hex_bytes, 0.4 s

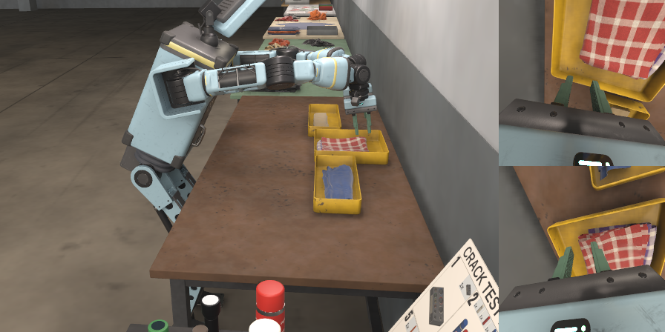R 408 582 1812, 16 99 -3, -98 16 13, 33. L 434 581 2002, 16 99 -2, -98 16 12, 34. Base. Camera 701, -1 37 93, 100 1 0

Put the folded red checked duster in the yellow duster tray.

83E8566277D08077FDA8B7C68646177CF800800A88800800800
